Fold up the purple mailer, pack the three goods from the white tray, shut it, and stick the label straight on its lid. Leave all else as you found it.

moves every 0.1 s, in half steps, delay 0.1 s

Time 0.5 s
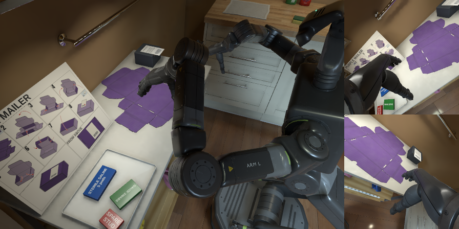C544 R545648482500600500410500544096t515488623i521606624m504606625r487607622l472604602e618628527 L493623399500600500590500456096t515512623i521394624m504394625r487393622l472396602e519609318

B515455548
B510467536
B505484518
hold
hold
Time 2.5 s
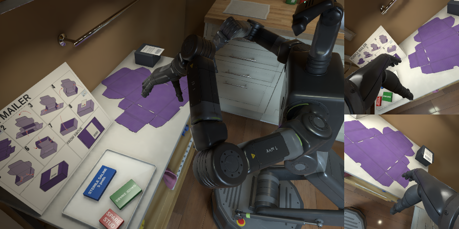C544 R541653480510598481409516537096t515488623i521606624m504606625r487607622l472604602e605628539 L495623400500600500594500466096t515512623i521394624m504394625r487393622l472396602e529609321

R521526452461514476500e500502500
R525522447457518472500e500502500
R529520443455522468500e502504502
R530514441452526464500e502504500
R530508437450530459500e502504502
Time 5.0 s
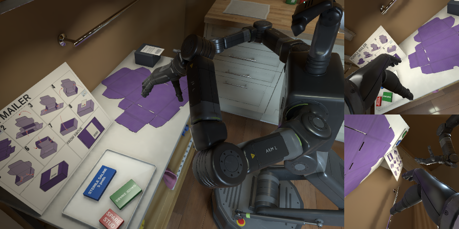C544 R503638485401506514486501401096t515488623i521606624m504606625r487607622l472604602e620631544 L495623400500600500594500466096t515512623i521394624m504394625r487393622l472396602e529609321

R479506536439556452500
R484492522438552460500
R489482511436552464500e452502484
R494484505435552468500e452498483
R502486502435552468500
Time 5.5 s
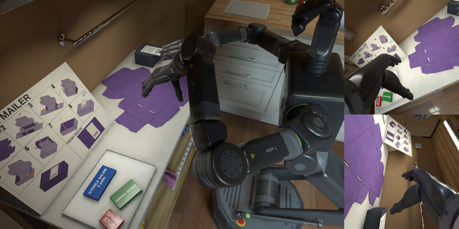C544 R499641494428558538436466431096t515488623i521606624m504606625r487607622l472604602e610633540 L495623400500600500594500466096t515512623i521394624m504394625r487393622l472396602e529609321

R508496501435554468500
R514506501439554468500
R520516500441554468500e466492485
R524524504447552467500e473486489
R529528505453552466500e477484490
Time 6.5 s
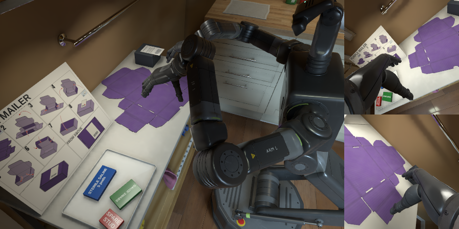C544 R512653495494600504405493531096t515488623i521606624m504606625r487607622l472604602e597628535 L495623400500600500594500466096t515512623i521394624m504394625r487393622l472396602e529609321

R529516509486536477500e489486495
R527514507488530481500e494490497
R523510506491524485500e494490497
R521506506493520489500e498492498
R517506504495516490500e496496498
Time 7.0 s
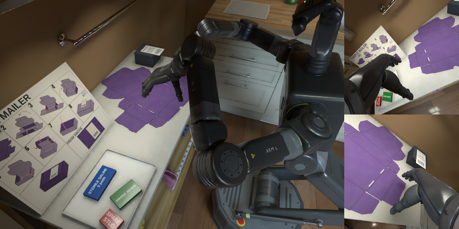C544 R519657496509599493416511553096t515488623i521606624m504606625r487607622l472604602e596625534 L495623400500600500594500466096t515512623i521394624m504394625r487393622l472396602e529609321

R510500503497510494500
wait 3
R502498500
hold
hold
R504496500
hold
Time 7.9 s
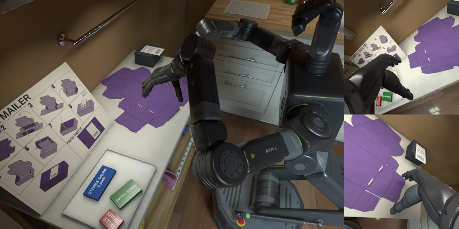C544 R520657496511599492419514556096t515488623i521606624m504606625r487607622l472604602e596625534 L495623400500600500594500466096t515512623i521394624m504394625r487393622l472396602e529609321

hold
hold
L468528519498508496500
L433558539495516492500
L412580549495522490500
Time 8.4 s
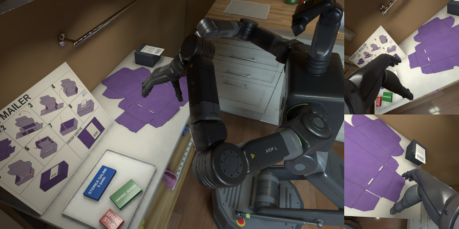C544 R520657496511599492418514556096t515488623i521606624m504606625r487607622l472604602e596625534 L492626402502600499593498463096t515512623i521394624m504394625r487393622l472396602e527612324

L416578546495520490500
L430574541497518492500
L441570536497516494500e482524544
L451566529498514496500
L456564522498512496500
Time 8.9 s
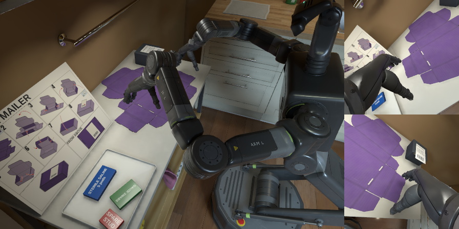C544 R520657496511599492419514556096t515488623i521606624m504606625r487607622l472604602e596625534 L475643411509599495586490451096t515512623i521394624m504394625r487393622l472396602e523618333

L464560520498508498500
L469558517498508498500
L477552514500506498500
L483546510500504498500
L490530505
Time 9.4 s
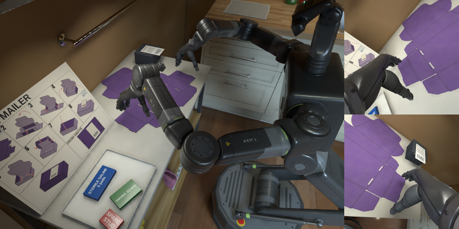C544 R520657497511599492419514556096t515488623i521606624m504606625r487607622l472604602e596624534 L466659416512599492582486444096t515512623i521394624m504394625r487393622l472396602e521625341

hold
L502500500
hold
hold
hold
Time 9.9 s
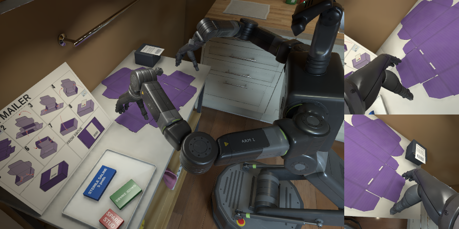C544 R520657497511599492419514556096t515488623i521606624m504606625r487607622l472604602e596624534 L465662416512599492582486444096t515512623i521394624m504394625r487393622l472396602e521626341

hold
L504494500
hold
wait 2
R502532500 L502526500
R502562500 L502552502
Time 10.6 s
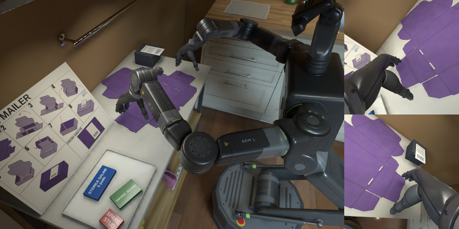C544 R520658496511599492418514556096t515488623i521606624m504606625r487607622l472604602e596625534 L465663417512599492582486444096t515512623i521394624m504394625r487393622l472396602e521626341

R502574500 L502558502
R500556500 L502538502e502512498
R502538500 L502520500
R504526500 L504510498
R502514498 L508506497
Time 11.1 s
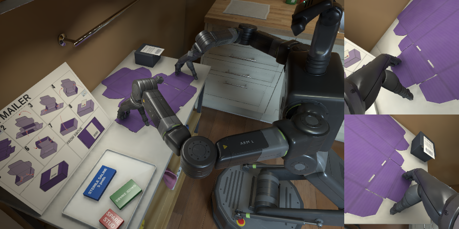C544 R520671497511599492419514556096t515488623i521606624m504606625r487607622l472604602e598631535 L465672417511599492582486444096t515512623i521394624m504394625r487393622l472396602e521629340

R502508498 L514506495500498500500
R506506497500498498500 L521504492
R510506497 L527504489498496498500
R514504497500496498500 L535502487498494498500m501504501
R518504496500494498500 L543502484500492496500m501505501
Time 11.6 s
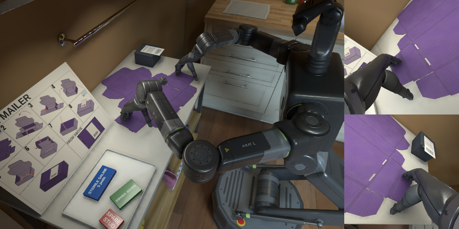C544 R521672496510599493418513556096t515488623i521606624m504608624r487607622l472604602e598632535 L469672416510599493583487445096t515512623i521394624m504390624r487393622l472396602e522630337

R524504496498492496500 L552502479500492496500
R527504493498492496500m500495502 L560502476498490496500m500506502
R531504493498492496500 L568504473498490498500
R533504493498490496500m500494502 L574504473498488498500m500505502
R537504492498488496500m500493502e525494514 L582504470498486496500m500505501e518496458
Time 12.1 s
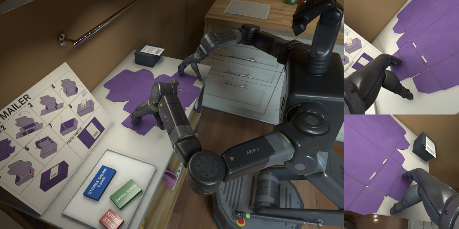C544 R527672495511599494414512550096t515488623i521606624m504610625r487607622l472604602e603632537 L483672410510599494587488453096t515512623i521394624m504392625r487393622l472396602e525631327

R541504490498486496500 L589504467498484496500
R545504490498486496500m500493502 L597504463498484496500m500506501
R549504489498484496500m500493501 L601504462500484496500
R553504489500484496500 L583502468500486496500m500505501
R553504489500484496500m499493501 L558502476
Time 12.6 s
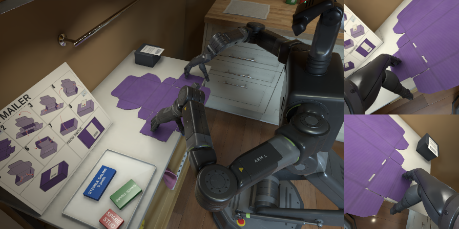C544 R537672493511599495409512539096t515488623i521606624m505606625r487607622l472604602e611631541 L504672403511599496593488464096t515512623i521394624m504394625r487393622l472396602e530631317

R537504492498488496500 L529502487498496496500
R520504496498494496500 L514502495m500503501
Rm499496501 L506504497498498496500m500502501
Rm500497501
Lm499502501
Lm499502501
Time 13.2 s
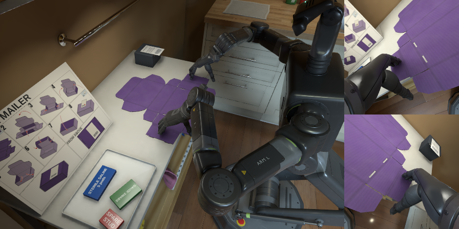C544 R541672492511599496407512534096t515488623i521606624m504605625r487607622l472604602e614631542 L508672401511599496593488466096t515512623i521394624m504395626r487393622l472396602e531630316

Lm499502501
Rm499497501 L506504497
Rm499498501 L508504497m499501501
R506504499500498496500 L514504495500496496500
R508504499500496496500 L521504492500494496500m499502500
R510504501498494496500 L529504491498492496500
R512504499498492496500 L537504488498492496500m500506501
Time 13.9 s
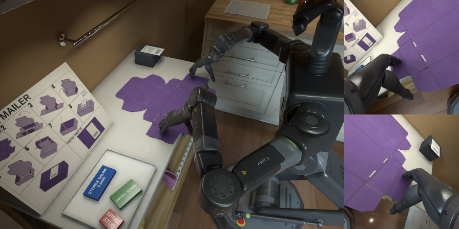C544 R541672492511599496406512532096t515488623i521606624m504606625r487607622l472604602e615631542 L510672401512599497594488468096t515512623i521394624m504391625r487393622l472396602e531631315

R512504499498492496500m500497501 L531502491
L520502494500496496500m500507501
Lm500507501
hold
Rm501495501
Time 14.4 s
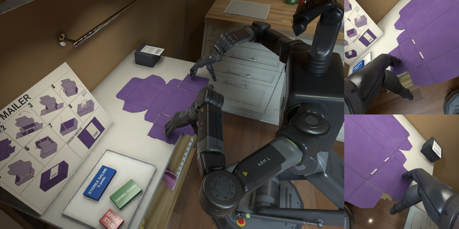C544 R542672492512599496405512529096t515488623i521606624m503608625r487607622l472604602e616631543 L515672400512599497595487471096t515512623i521394624m503394625r487393622l472396602e532631315

R504502500 L504500498
R504490500m501495501 L504488498m501504502e498488502
R504478498m501495501 L502476498498500498500e496482504
R494476501500502498500m500498500 L486474503498502500500m501500501
R482484504500504498500m500502499 L467484511500504500500m500497499
R459494510500510500500m500503499 L430494523500510498500m500496499
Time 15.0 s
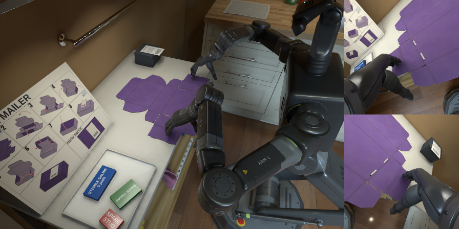C544 R542669493513599496405514529096t515488623i521606624m504603626r487607622l472604602e615630542 L513669400513599496595486471096t515512623i521394624m504397627r487393622l472396602e531628316

R441498516500514500500 L400500530500514500500
R439500516500514500500 L396500530500514500500
R453502513500510500500m500501500 L416504524500510502500
R478508504500506500500 L455508512502506502500
R498514500e498500498 L488514503e498502502
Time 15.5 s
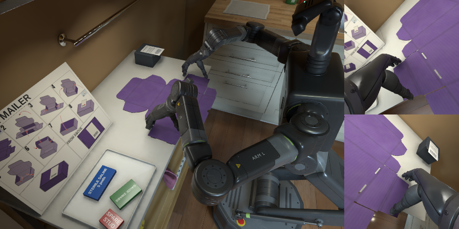C544 R530669496513599494408515538096t515488623i521606624m504606625r487607622l472604602e606631539 L492669406514599494591485462096t515512623i521394624m504394626r487393622l472396602e527630323

R508518497 L508516497
R510514497 L510514495
R506510497 L510510495
R504504498 L508504497500498500500
R504502498500498500500 L512500497
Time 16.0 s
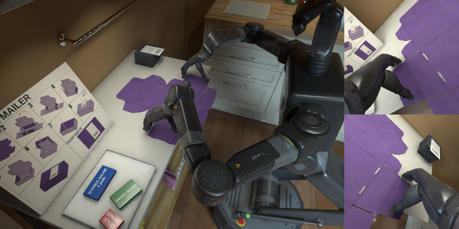C544 R530672495513599494409514538096t515488623i521606624m504606625r487607622l472604602e607631540 L493672406513599495591486461096t515512623i521394624m504394626r487393622l472396602e528630322

R506500497500496500500 L518500494498496500500
R506500497500492500500 L525500490498494500500
R508500495500492500500 L527500487500492500500
L521500490m499502500
R504500498m500499501 L510500495500498498500
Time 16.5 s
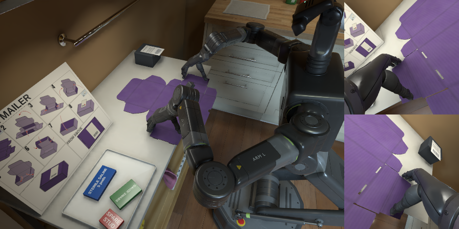C544 R531673495512599495407513535096t515488623i521606624m504607625r487607622l472604602e609631540 L498672404512599495593487466096t515512623i521394624m504392625r487393622l472396602e529630320

hold
Lm500502500
Rm500498501
R502484502 L500482502
R501454506 L497452506
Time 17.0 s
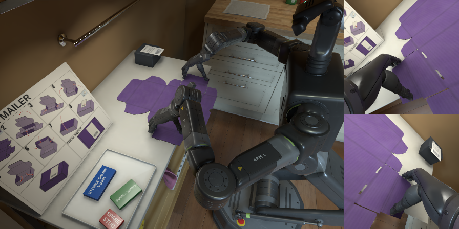C544 R531672495512599495407513534096t515488623i521606624m504607626r487607622l472604602e609631540 L498673404513599495593486466096t515512623i521394624m504394625r487393622l472396602e529630320

R495430511 L497436510500502500500
R489428511498502498500m500501499 L503448514500504502500m500499500
R483444512492510497500 L520474524500518504500
R471454515483524496500 L540490540503536506500
R466462517475534494500 L557496553505554508500e495500511
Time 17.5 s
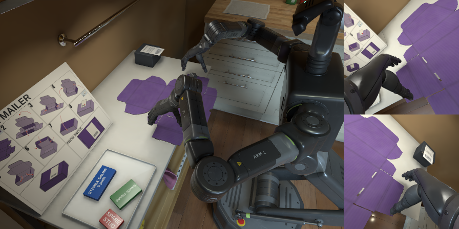C544 R529659497514599491409516538096t515488623i521606624m504606625r487607622l472604602e605626539 L499663408511599494590488459096t515512623i521394624m504394625r487393622l472396602e527627323

R466468517471540495500 L564500558505562510500
R467474517469544493500e479490490 L564500558505564510500
R467478517467546493500 L564500556505564510500
R468482519465548491500 L563500552505564510500
R467484517463550492500 L563500550505564510500
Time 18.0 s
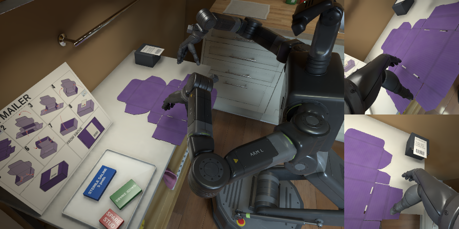C544 R520652501511592462428534560096t515488623i521606624m504606625r487607622l472604602e600625537 L514663422500600495559495419096t515512623i521394624m504394625r487393622l472396602e525629327

R469486517461552492500 L559502549505562510500
R469486515461552492500 L559502547507560509500
R471490515459550492500 L556502543505554510500
R473488513459550492500 L554500539505550508500e491504529
R475490512459550492500 L548502536503544506500e491502529
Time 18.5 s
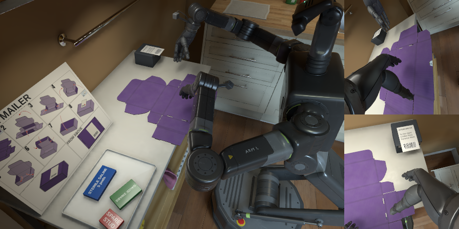C544 R512649503495574433460560569096t515488623i521606624m504606625r487607622l472604602e597627535 L527664433491600501514502401096t515512623i521394624m504394625r487393622l472396602e523631334

R475490512459550490500 L545502532505540506500
R473492513457548492500 L543502526503534506500
R473492511457548492500 L538504518502528504500
R473494511453546494500 L533508509502518502500
R475494508451544497500 L528516501
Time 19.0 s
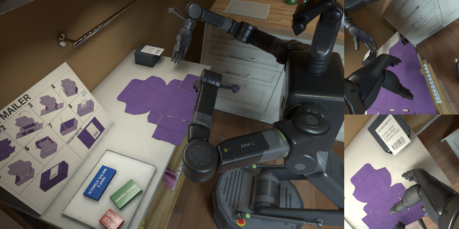C544 R505647506471550419488583555096t515488623i521606624m504606625r487607622l472604602e596629534 L536665440487599505486504401096t515512623i521394624m504394625r487393622l472396602e522632339

R479498508454534500500e511524505 L524526494500502500500
R486502505458520506500 L519538492
R495516509459504512500 L513540493500500504500
R499534510454494521500 L510532495505500510500
R503550512450488525500 L508524495508500515500
